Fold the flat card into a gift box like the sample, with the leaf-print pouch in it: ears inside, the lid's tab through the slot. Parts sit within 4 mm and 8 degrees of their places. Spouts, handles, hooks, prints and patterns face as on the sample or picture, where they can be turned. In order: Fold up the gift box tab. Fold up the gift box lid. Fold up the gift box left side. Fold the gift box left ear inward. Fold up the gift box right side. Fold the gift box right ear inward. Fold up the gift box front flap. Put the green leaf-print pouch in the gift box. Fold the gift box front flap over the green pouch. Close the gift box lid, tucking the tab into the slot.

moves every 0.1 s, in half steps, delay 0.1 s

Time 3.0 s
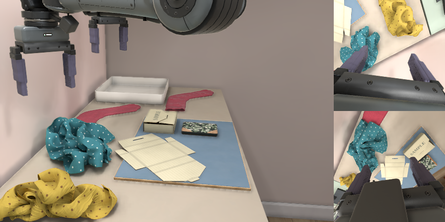C519 R458541498500600500573500569094e543502474 L438551412500600500428500431094e511502358

R576548415500474500460 L560538516500550498500
R569544419500474500500 L554534520500550500500
R569544419500476498500 L553534522500550500500
R570546417500476500460 L554536520500550500500
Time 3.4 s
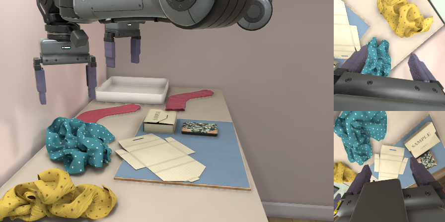C519 R472550482500600500559500581086e561508467 L449558416500600500408500461094e512500351

R572544416498474500460 L553534522502548500500
R570544417498474500460 L552534520502548500500
R569544419500474500460 L552534520500550500500
R569544419500476500472 L552534520500550500500
